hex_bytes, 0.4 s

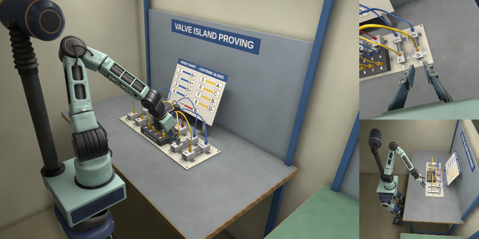R -10 739 1143, 35 89 30, 64 1 -77, 30. Base. Camera 899, 1 48 88, 100 -2 0

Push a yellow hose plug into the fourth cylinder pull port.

6A97FA5BA8056707F4C8B800800800
